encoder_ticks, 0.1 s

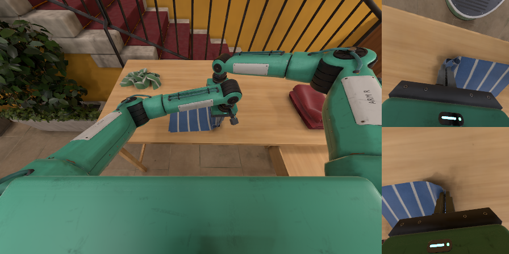R joints 92 26 -110 80 96 -71 -131, 671 -141 876, -1 0 -100, 7 -100 0, 4. L joints 65 -2 -79 88 60 -100 87, 504 -146 878, 7 0 -100, -5 100 0, 2. Torso joints 639. Base. Head 0 57. Camera 126 -2 1416, 54 0 -84, 0 -100 0
3093,2341,796,2953,3135,1236,555,4,2786,2027,1152,3045,2727,913,3039,2,639,0,0,2048,2049,2701

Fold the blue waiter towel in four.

3100,2334,790,2954,3135,1232,566,1,2786,2036,1156,3060,2727,916,3039,3,639,0,0,2048,2049,2699
